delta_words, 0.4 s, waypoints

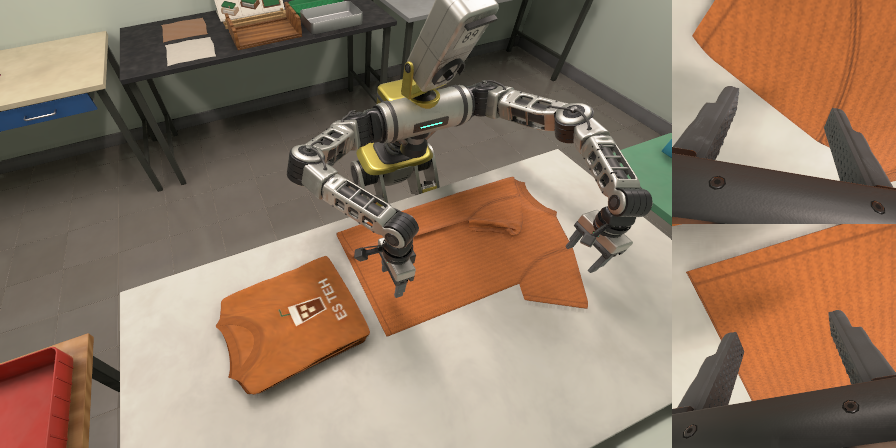R 112 809 466, 0 100 0, -32 0 95, 69. L 620 811 528, 0 100 0, -32 0 95, 70. Base. Camera 912, -3 78 63, 100 4 0

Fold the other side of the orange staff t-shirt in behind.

R right 0 L right 0 B518500491
